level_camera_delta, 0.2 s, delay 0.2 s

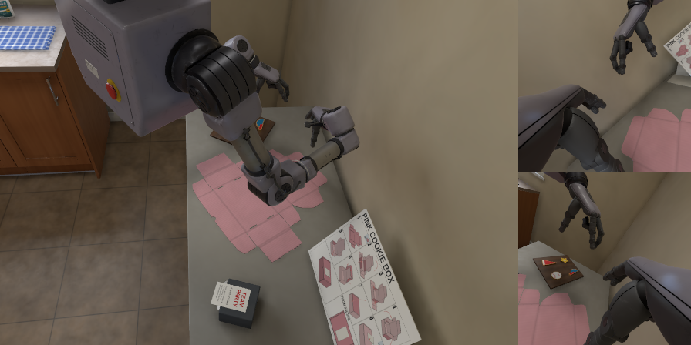R 258 884 959, -9 98 17, -2 -18 98, 96, tips 15 -12 123, 26 105 124, 5 106 125, -11 40 66, -27 38 60. L 116 885 1124, 16 98 -10, -98 17 8, 96, tips 15 12 123, 26 -105 124, 5 -106 125, -11 -40 66, -27 -38 60. Base. Camera 1252, 6 76 65, 100 -8 0

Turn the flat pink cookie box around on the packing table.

R500500500500500500500t500500500r500500500l500500501 L500499500500500500500t500500500i500500500m500500500r500501500l500500501 B507523437
